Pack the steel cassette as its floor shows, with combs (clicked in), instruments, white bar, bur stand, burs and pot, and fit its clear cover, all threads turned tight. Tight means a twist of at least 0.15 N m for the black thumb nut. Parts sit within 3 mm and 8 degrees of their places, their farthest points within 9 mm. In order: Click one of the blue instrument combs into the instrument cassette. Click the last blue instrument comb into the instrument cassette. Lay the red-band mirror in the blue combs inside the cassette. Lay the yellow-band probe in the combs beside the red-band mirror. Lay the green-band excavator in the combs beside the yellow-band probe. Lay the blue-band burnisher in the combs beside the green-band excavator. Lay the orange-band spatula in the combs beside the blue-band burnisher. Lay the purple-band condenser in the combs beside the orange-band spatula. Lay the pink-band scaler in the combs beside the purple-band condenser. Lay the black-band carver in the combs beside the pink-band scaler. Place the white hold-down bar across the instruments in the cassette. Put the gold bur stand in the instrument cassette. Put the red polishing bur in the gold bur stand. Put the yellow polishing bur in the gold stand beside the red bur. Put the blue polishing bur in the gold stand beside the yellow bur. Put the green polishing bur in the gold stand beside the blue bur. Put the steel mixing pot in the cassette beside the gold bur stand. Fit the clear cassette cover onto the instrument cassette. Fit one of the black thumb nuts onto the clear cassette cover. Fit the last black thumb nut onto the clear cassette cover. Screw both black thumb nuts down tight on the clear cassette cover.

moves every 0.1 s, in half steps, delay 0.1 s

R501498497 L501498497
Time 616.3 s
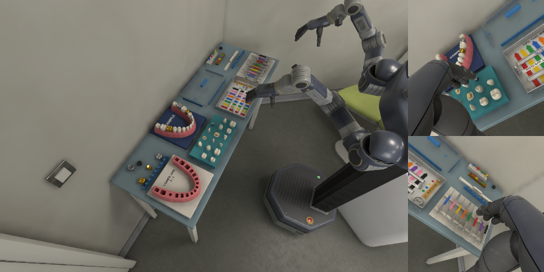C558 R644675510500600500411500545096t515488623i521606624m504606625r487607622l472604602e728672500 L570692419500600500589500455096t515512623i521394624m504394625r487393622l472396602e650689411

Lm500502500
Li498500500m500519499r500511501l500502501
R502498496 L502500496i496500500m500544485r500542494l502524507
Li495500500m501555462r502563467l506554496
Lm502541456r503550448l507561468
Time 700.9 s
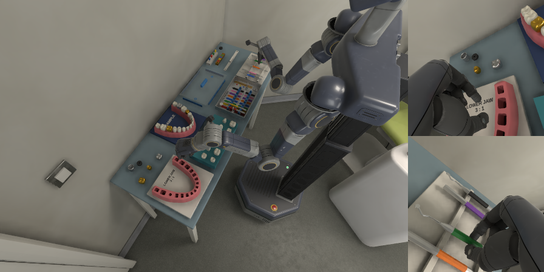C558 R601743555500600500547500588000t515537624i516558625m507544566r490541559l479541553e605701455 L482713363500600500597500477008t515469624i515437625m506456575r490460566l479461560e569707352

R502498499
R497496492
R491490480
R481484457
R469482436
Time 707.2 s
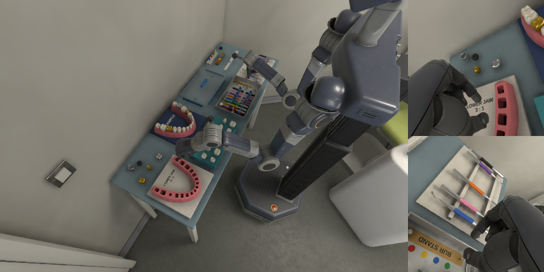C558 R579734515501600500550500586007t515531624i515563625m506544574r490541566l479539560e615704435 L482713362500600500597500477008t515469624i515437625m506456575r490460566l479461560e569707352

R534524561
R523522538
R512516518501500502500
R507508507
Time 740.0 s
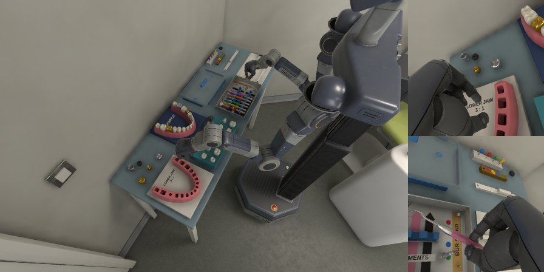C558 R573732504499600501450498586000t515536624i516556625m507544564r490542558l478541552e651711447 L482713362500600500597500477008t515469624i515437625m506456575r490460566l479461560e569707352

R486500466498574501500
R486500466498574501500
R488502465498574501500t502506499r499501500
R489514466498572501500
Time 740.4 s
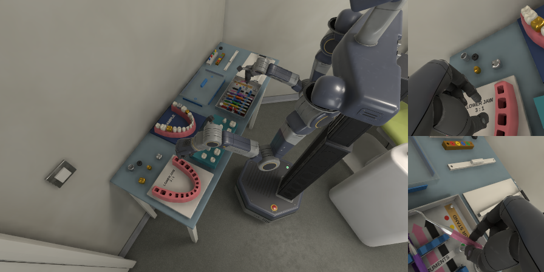C558 R569732497497600502503498600000t515536624i516556625m507544564r490542558l478541552e644711456 L482713363500600500597500477008t515469624i515437625m506456575r490460566l479461560e569707352

R490526468498566501500
R492540474498552501500
R496546483498536501500
R499540491498520501500
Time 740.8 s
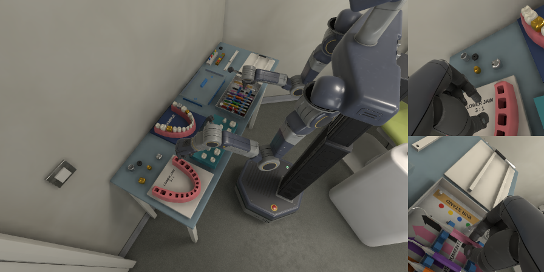C558 R567739490498600503545499589000t516536624i516556625m507544564r489542558l478541552e631710462 L482713362500600500597500477008t515469624i515437625m506456575r490460566l479461560e569707352

R501526497498508501500
R503512501
Rt500505498i501495499
R503500501
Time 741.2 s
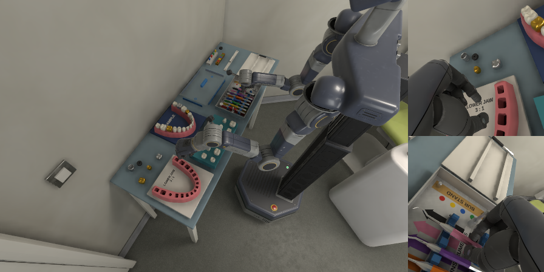C558 R566744489498600502551499586000t516536624i516556625m507544564r489542558l478541552e630710462 L482713362500600500597500477008t515469624i515437625m506456575r490460566l479461560e569707352

hold
R503500501t500504499i500496499m500500501
R503506501499498498500r500500501l501499501
R504514502497496495500
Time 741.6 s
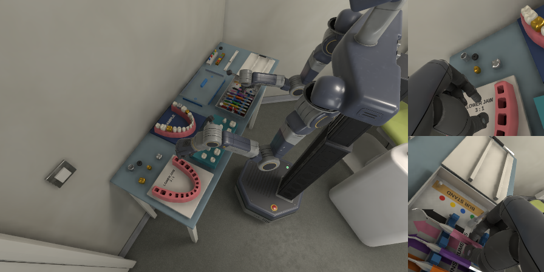C558 R567745489498600502551499586000t516536624i516557626m507544565r489542558l478541552e630710462 L482713362500600500597500477008t515469624i515437625m506456575r490460566l479461560e569707352

R504520502t500503499m500500501r500499501
R502520503498498497500t500502499i500498499
R503516501t500501500i500499500
R503508501t500499500i500501500m500500499r500501499
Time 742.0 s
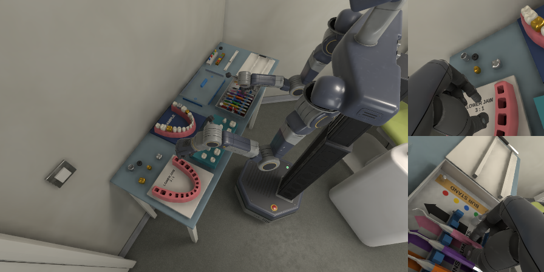C558 R567749490501600500549499587000t515535624i516557625m507544566r490542559l479540553e630710462 L482713363500600500597500477008t515469624i515437625m506456575r490460566l479461560e569707352

R503502501t500498500i500502500
R504498502t500497500i500503500
R504498502
hold
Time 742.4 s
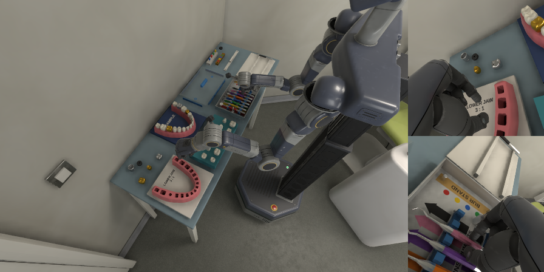C558 R567749490501600500549500587004t515533624i516559626m507544565r490542558l479540553e631710462 L482713362500600500597500477008t515469624i515437625m506456575r490460566l479461560e569707352

hold
R503490501t500498500
R503478501
R501470502t500500501i499502500m500500502r500500502l500500502
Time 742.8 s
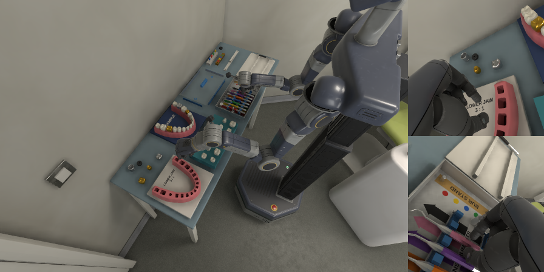C558 R567748490501600500549499587006t515532624i516560626m507544565r490542558l479540553e631710462 L482713363500600500597500477008t515469624i515437625m506456575r490460566l479461560e569707352

R502464503t500501500m500498504r500498503l500498503
R502462503t500501500m500498505r500499503l501498503e489502481
R508458512t500499500m500499504l501499503e490502461
R520452525r500500502e493502461
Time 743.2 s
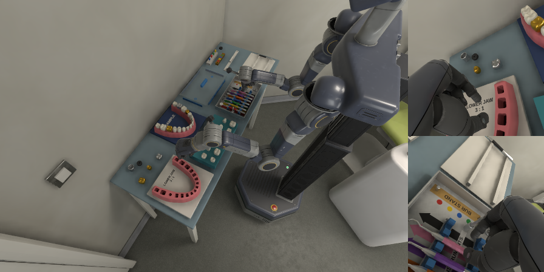C558 R567740491501600500549500587005t515532624i515562626m507542569r490541561l479539556e629710460 L482713363500600500597500477008t515469624i515437625m506456575r490460566l479461560e569707352

R534456550m499500502r500500502l500500502e502502477
R546470572m499500502r500500502e510502493
R554486587m500500502r500500502l500500502
R555496593m500501502r500500502
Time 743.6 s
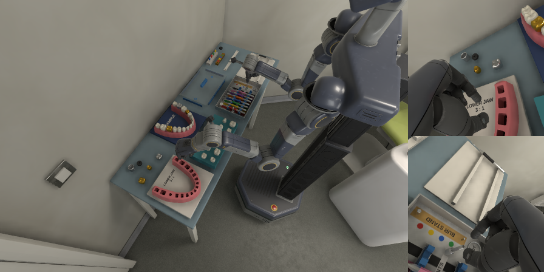C558 R575732503501600500549500587006t515531624i515563626m506542572r490541564l479539558e629710455 L482713362500600500597500477008t515469624i515437625m506456575r490460566l479461560e569707352

R557500595
R557500595m500501502r500499501
R558500593
R558500593501502502500
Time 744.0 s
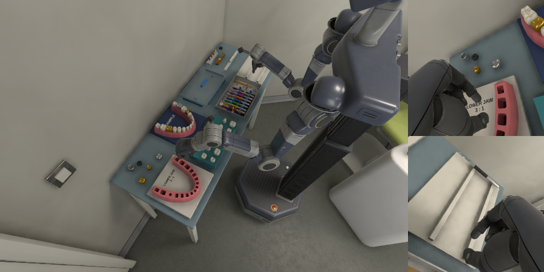C558 R587732524501600499549500587007t515531624i515563626m506543574r490541566l478539560e632711457 L482713363500600500597500477008t515469624i515437625m506456575r490460566l479461560e569707352

R557500595
R555502596
R557504595
R557506595
